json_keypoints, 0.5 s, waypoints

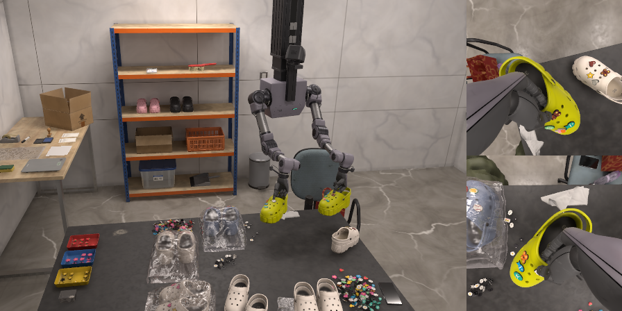R 580 -348 245, 50 -67 -55, -33 44 -84, 0, tips 16 39 123, 21 55 125, 5 54 125, -12 43 55, -28 40 51. L 648 46 244, 16 -78 -61, 10 -60 79, 0, tips 15 -37 123, 21 -52 124, 5 -52 126, -12 -43 55, -28 -41 51. Base. Camera 2558 -1475 1478, -85 36 -39, 39 92 1
{"right": {"points": [519.8, -267.1, 310.0, 583.0, -352.2, 253.0, 576.5, -343.5, 236.3], "thumb": [15.5, 39.4, 123.3], "index": [21.1, 54.8, 125.3], "middle": [5.0, 53.9, 125.1], "ring": [-11.8, 42.7, 55.5], "little": [-27.8, 40.4, 51.2]}, "left": {"points": [629.5, 139.0, 317.8, 649.2, 39.9, 252.4, 647.3, 52.0, 236.6], "thumb": [15.1, -37.2, 123.2], "index": [20.9, -51.9, 124.4], "middle": [5.0, -52.5, 125.7], "ring": [-11.8, -43.2, 55.4], "little": [-27.8, -40.5, 51.1]}, "base": [0.0, 0.0, 0.000]}

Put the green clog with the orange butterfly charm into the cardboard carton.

{"right": {"points": [520.5, -267.0, 385.4, 583.6, -352.1, 328.2, 577.1, -343.4, 311.5], "thumb": [18.6, 63.2, 112.9], "index": [20.1, 39.2, 118.5], "middle": [5.0, 40.6, 117.6], "ring": [-11.7, 42.8, 55.4], "little": [-27.4, 39.7, 51.0]}, "left": {"points": [629.7, 139.1, 393.5, 649.5, 40.0, 327.9, 647.6, 52.1, 312.1], "thumb": [16.8, -58.4, 114.9], "index": [19.9, -34.1, 114.6], "middle": [5.0, -40.6, 118.9], "little": [-27.6, -40.6, 51.1]}, "base": [0.0, -0.2, 0.000]}
